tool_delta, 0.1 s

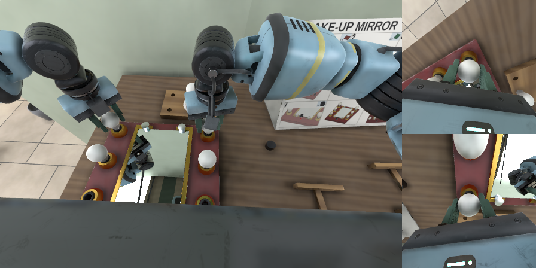R 21 358 245, 0 100 0, -98 0 -20, 44. L -258 358 261, 0 100 0, 72 0 70, 44. Base. Camera 1234, 0 85 52, 100 0 0

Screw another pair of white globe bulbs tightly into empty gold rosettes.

R499500502500500560497 L499499500500499559497 B500500500
